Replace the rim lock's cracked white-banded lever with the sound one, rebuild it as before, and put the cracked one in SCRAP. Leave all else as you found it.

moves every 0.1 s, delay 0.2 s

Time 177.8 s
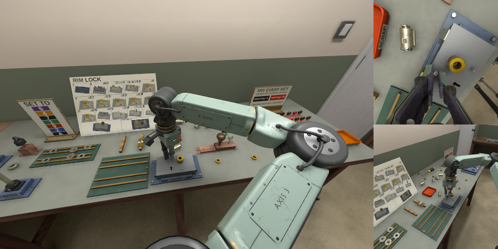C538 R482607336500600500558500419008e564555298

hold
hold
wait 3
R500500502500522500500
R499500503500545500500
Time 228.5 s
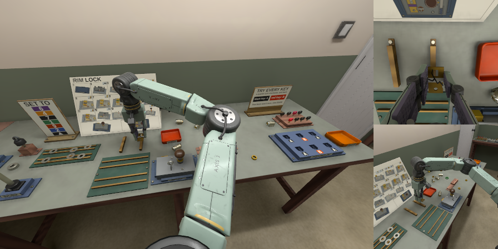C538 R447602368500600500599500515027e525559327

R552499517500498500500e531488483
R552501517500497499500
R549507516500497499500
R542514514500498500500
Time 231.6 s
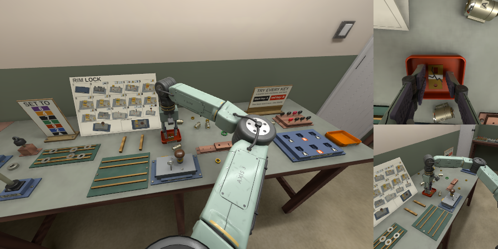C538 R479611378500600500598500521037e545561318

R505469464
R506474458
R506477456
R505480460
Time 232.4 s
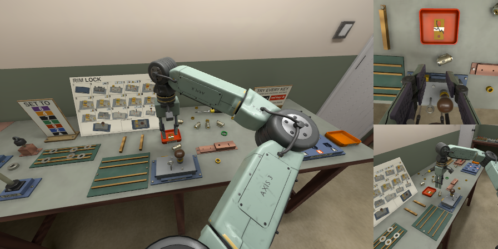C538 R482589352500600501598500521037e556551305

hold
hold
hold
hold
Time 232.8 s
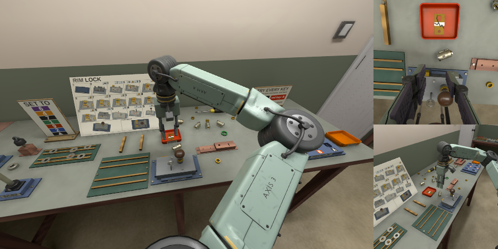C538 R482589351500600500598500521037e556551305

hold
hold
hold
hold
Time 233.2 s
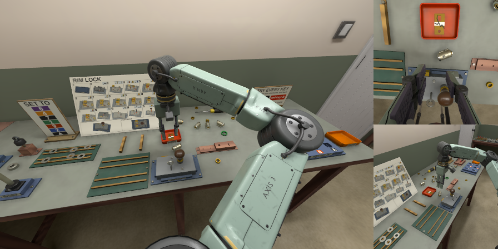C538 R482589351500600500598500521037e556551305

hold
hold
hold
hold
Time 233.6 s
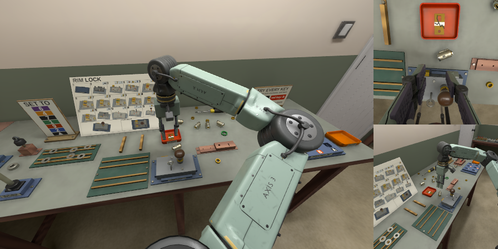C538 R482589351500600500598500521037e556551305

done
